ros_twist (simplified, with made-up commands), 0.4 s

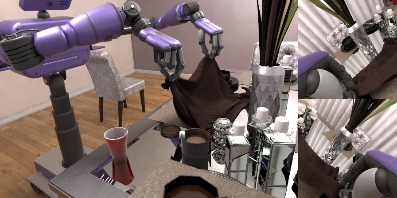R 897 74 282, 6 0 -100, 97 22 6, 0, tips 30 71 215, 41 99 219, 11 96 218, -18 75 98, -39 73 89. L 895 587 282, 5 0 -100, -98 21 -5, 3, tips 30 -69 215, 41 -100 218, 11 -98 217, -18 -75 98, -39 -73 89. Camera 1415 -779 568, -57 74 -37, 81 58 -8

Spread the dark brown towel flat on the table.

right_twist: {linear: {x: -0.024, y: -0.040, z: 0.227}, angular: {x: 0.01, y: 0.05, z: -0.01}}
right_gripper: {position: 0.000}
right_thumb: {thumb_x: 0.000, thumb_y: 0.000, thumb_z: 0.000}
right_index: {index_x: 0.000, index_y: 0.000, index_z: 0.000}
right_middle: {middle_x: 0.000, middle_y: 0.000, middle_z: 0.000}
right_ring: {ring_x: 0.000, ring_y: 0.000, ring_z: 0.000}
right_little: {little_x: 0.000, little_y: 0.000, little_z: 0.000}
left_twist: {linear: {x: -0.017, y: -0.026, z: 0.226}, angular: {x: 0.00, y: 0.03, z: 0.00}}
left_gripper: {position: 0.000}
left_thumb: {thumb_x: 0.000, thumb_y: 0.000, thumb_z: 0.000}
left_index: {index_x: 0.000, index_y: 0.000, index_z: 0.000}
left_middle: {middle_x: 0.000, middle_y: 0.000, middle_z: 0.000}
left_ring: {ring_x: 0.000, ring_y: 0.000, ring_z: 0.000}
left_little: {little_x: 0.000, little_y: 0.000, little_z: 0.000}
